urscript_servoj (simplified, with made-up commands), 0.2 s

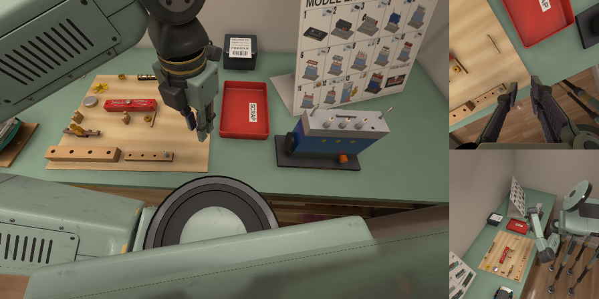R joints -80 106 47 138 46 103 -30, 454 14 140, 0 -1 -100, -64 -77 1, 25. Torso joints 558. Base. Head -8 61. Camera 220 -9 449, 48 -7 -88, -15 -99 0
servoj([-1.3902, 1.8485, 0.8245, 2.4079, 0.8084, 1.8025, -0.5293])
rq_move(203)
set_torso([0.558])
set_base([0.000, 0.000, 0.0000])
set_head([-0.1457, 1.0678])

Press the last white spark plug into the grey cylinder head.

servoj([-1.5991, 1.8488, 0.8883, 2.4303, 0.8639, 1.7628, -0.4732])
set_torso([0.557])
